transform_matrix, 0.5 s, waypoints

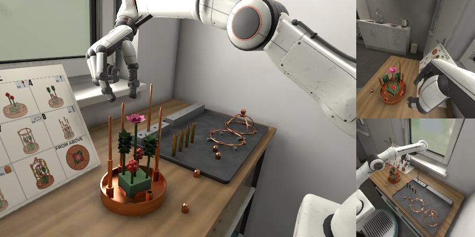R 667 -5 218, -41 10 -90, 18 98 3, 27, tips 21 33 176, 22 100 178, 9 62 105, -14 58 94, -30 55 85. Base. Camera 228 486 412, 44 -82 -36, -86 -50 11
matrix: -0.892 0.182 -0.414 0.667 0.154 0.983 0.101 -0.005 0.425 0.026 -0.905 0.218; gripper: 0.027; thumb: 0.021 0.033 0.176; index: 0.022 0.100 0.178; middle: 0.009 0.062 0.105; ring: -0.014 0.058 0.094; little: -0.030 0.055 0.085
base: 0.000 0.000 0.000

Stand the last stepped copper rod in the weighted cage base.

matrix: -0.678 0.679 -0.282 0.708 0.605 0.733 0.311 -0.176 0.417 0.040 -0.908 0.238; thumb: 0.021 0.032 0.176; middle: 0.008 0.062 0.105
